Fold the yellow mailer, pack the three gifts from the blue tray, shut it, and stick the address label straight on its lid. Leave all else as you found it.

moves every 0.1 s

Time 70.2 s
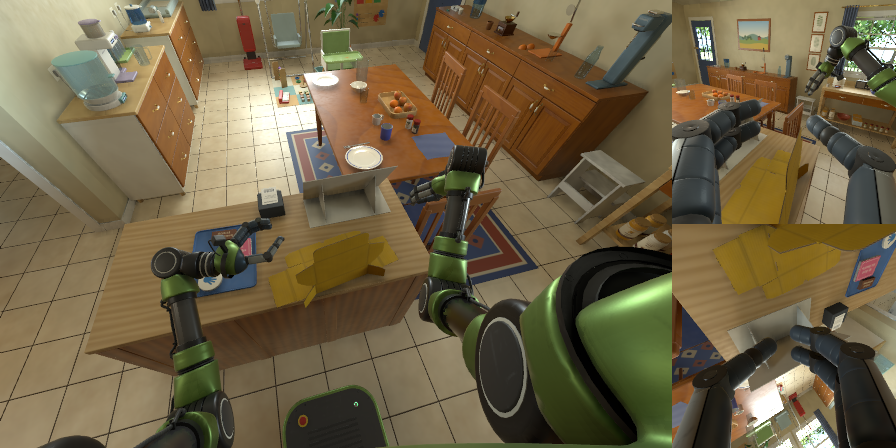C552 R567657397450583525414455477012t500484646i512514647m488514647e563645306 L459636348577497564564501423044t500531645i512470647m488470646e437657247 E486552

L504501501506498505500t500503500i500497500m500497500
L509504503512497510500
L512507504516496514500t500503500
L513508504517497516500
L512508504517498516500
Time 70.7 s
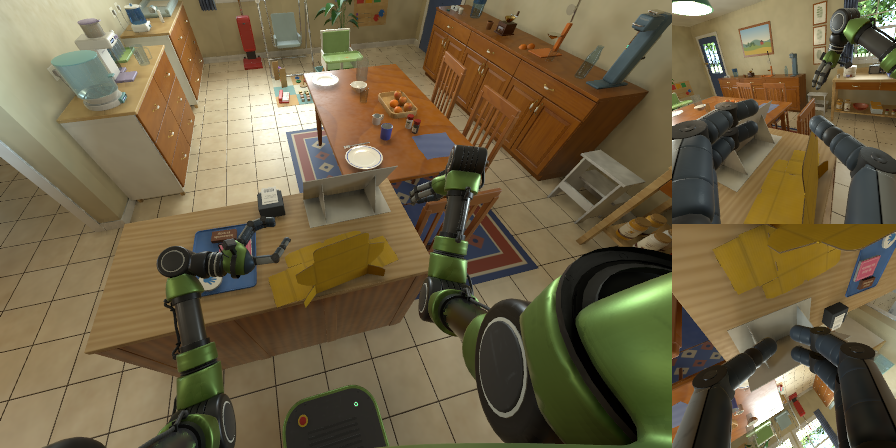C552 R567657397450583525414455477012t500484646i512514647m488514647e563645306 L462638349574497567566523428049t500534645i512468647m488467646e439657246 E486552

L513507504518499516500
L512507505518500516500
L512507505517500516500
L512507505517501516500
L512507504517502516500
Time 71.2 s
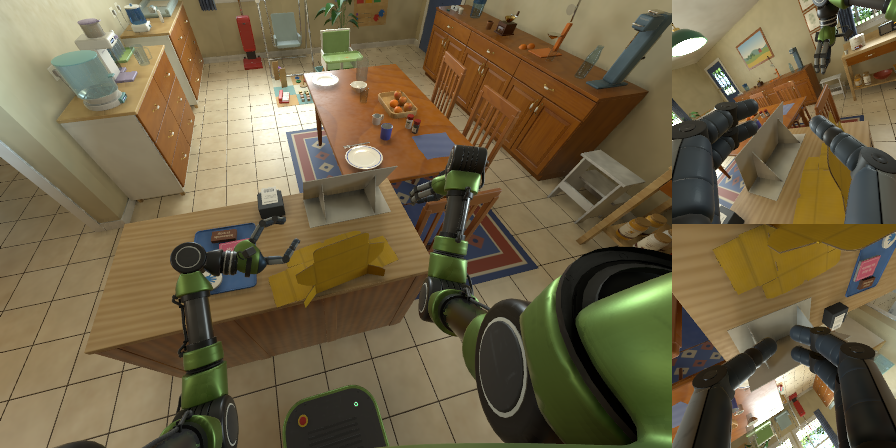C552 R567657397450583525414455477012t500484646i512514647m488514647e563645306 L468641352575498566556556439050t500534645i512467647m488467646e440658246 E486552

L511507504517503516500
L511507504516504516500
L511507505516504516500
L511507505516505516500
L511507504516506516500
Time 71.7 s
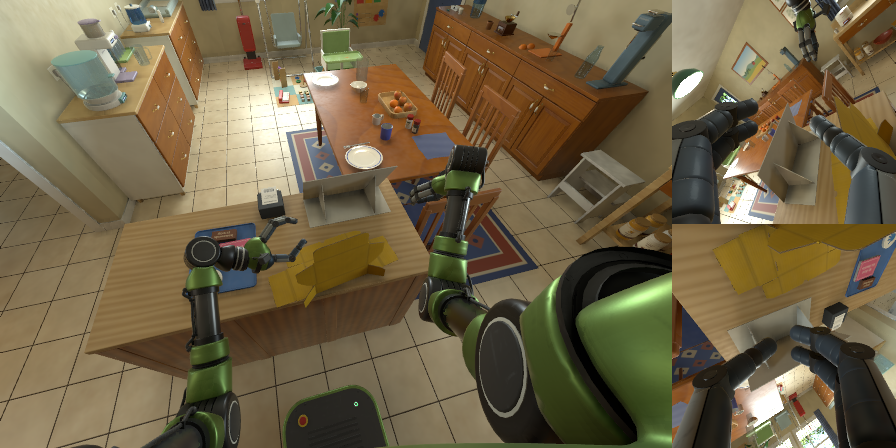C552 R567657397450583525414455477012t500484646i512514647m488514647e563645306 L473645355579500561536581453050t500534645i512467647m488467646e441657248 E486552

L510506504515506516500
L510506504515506516500
L510506505515507517500
L511506504515508517500
L511506504514508517500
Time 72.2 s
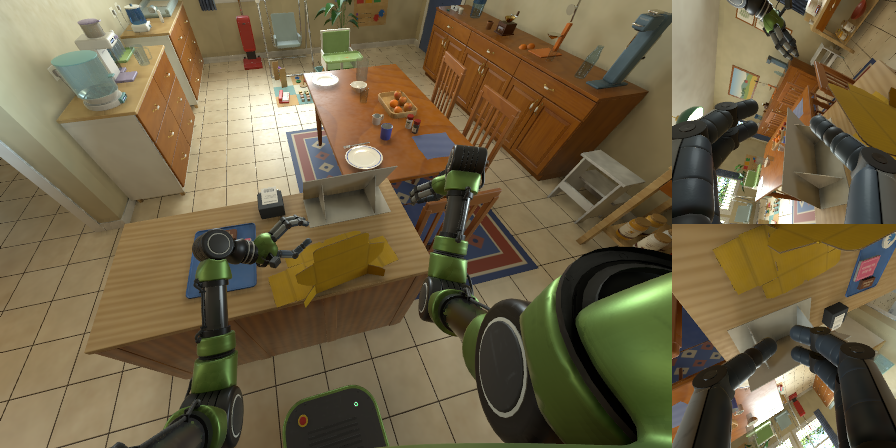C552 R567657397450583525414455477012t500484646i512514647m488514647e563645306 L478648357584507553510595472050t500534645i512467647m488467646e441657252 E486552

L510505504514508516500
L510505505514509516500
L510505504513510516500
L510506504513510517500
L509505504513510517500
